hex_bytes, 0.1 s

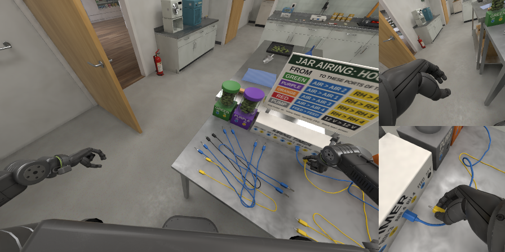R 595 603 280, -19 80 57, 72 50 -47, 8, tips 13 30 104, 19 51 105, 5 51 104, -9 36 47, -18 35 43. L -379 512 229, 37 93 1, 2 1 -100, 21, tips 13 -22 105, 20 -56 106, 5 -56 105, -8 -34 56, -18 -33 50. Base. Head 4 50. Camera 653, 0 77 64, 100 0 0

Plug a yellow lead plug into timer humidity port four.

8007FE7FA7FD7FD80CFFF800800800800800800800800800800800800800800800800800800800800800BC6800800800800800800800800800800800800800800800800800800800800
